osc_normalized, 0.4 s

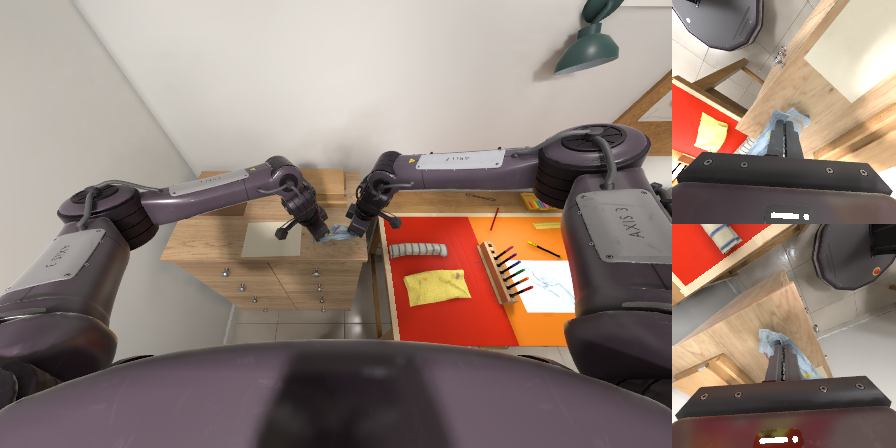R 515 -56 1011, 8 20 -98, -93 37 0, 2. L 502 52 1011, 13 -19 -97, 82 57 0, 2. Base. Head 0 56. Camera 129 0 1629, 56 0 -83, 0 -100 0

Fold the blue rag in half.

[-0.010, 0.006, 0.031, 0.016, 0.001, -0.027, 1.00, 0.000, 0.018, 0.031, -0.015, -0.014, -0.001, 1.00, 0.000, 0.000, 0.000, 0.000, 0.000]
